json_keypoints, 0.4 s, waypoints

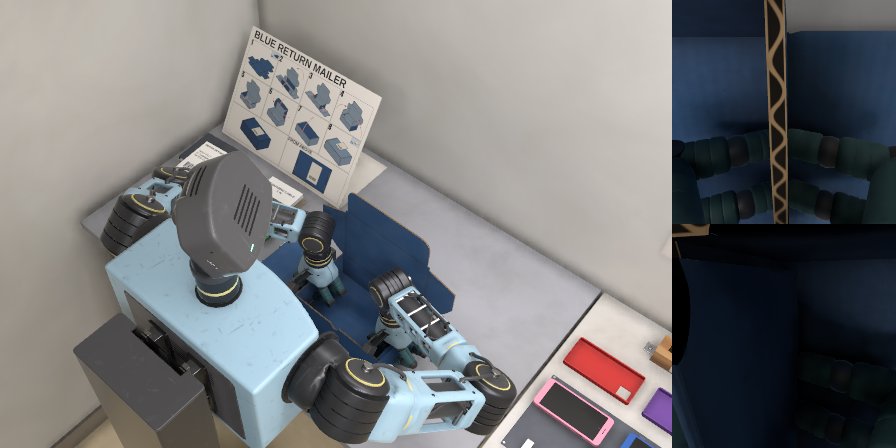R 388 -109 -4, 1 -18 -98, 4 98 -18, 9, tips 19 -13 107, 19 13 105, -19 14 106, -19 -12 105. L 395 129 -4, 0 0 -100, 4 100 0, 0, tips 18 6 105, 19 -7 105, -19 -5 104, -19 7 104. Base. Camera -309 -546 1410, 48 43 -77, 66 -75 0
{"right": {"points": [387.5, -87.7, 114.6, 387.7, -123.1, -1.0, 388.9, -94.5, -6.1], "thumb": [18.6, -12.5, 106.6], "index": [18.6, 12.8, 105.4], "middle": [-18.6, 13.6, 105.9], "ring": [-18.6, -11.8, 104.8]}, "left": {"points": [395.1, 129.5, 115.9, 395.4, 139.2, -4.1, 394.7, 119.2, -4.1], "thumb": [18.3, 5.6, 105.0], "index": [18.6, -6.7, 104.9], "middle": [-18.6, -5.3, 104.2], "ring": [-18.6, 6.8, 104.1]}, "base": [0.0, 0.0, 0.000]}

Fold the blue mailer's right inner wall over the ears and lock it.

{"right": {"points": [389.3, -89.0, 113.6, 389.2, -122.1, -2.6, 390.3, -93.6, -7.1], "thumb": [18.6, -12.1, 106.8], "index": [18.6, 11.3, 105.8], "middle": [-18.6, 12.0, 106.1], "ring": [-18.6, -9.9, 105.4]}, "left": {"points": [393.6, 131.1, 104.1, 393.5, 141.1, -15.9, 392.8, 121.1, -15.9], "thumb": [18.3, -2.4, 99.9], "index": [18.6, 6.9, 94.9], "middle": [-18.6, 8.4, 94.3], "ring": [-18.6, -6.7, 94.2]}, "base": [-0.2, 0.0, 0.000]}
